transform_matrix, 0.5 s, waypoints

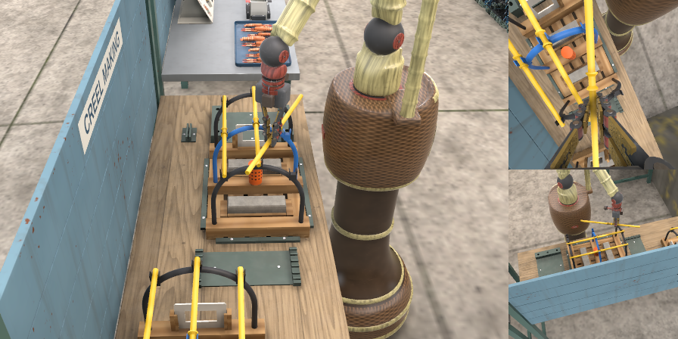R 415 308 363, 0 1 -100, -91 42 0, 12. Base. Camera 532 1703 1324, -4 -79 -61, -100 4 1
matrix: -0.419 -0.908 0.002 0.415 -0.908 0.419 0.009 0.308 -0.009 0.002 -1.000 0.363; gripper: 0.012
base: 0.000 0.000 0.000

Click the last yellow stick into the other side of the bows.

matrix: -0.135 -0.991 -0.004 0.359 -0.991 0.135 -0.005 0.204 0.006 0.004 -1.000 0.336; gripper: 0.000
